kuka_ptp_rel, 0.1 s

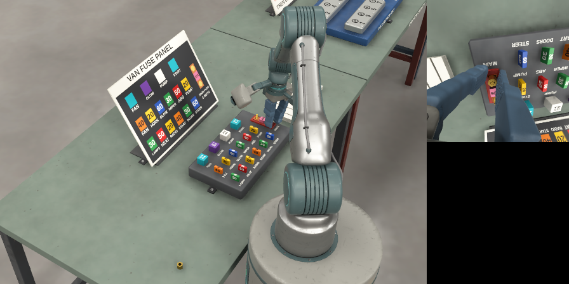R joints 74 48 95 7 41 -39, 214 -547 68, 7 8 -99, 65 75 10, 20. Torso joints 240. Base. Camera 24 973 1346, 18 -72 -67, -97 -25 0

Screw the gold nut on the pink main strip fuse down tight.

PTP_REL {A1 -0.25, A2 0.09, A3 -0.48, A4 -1.32, A5 0.98, A6 -8.33}
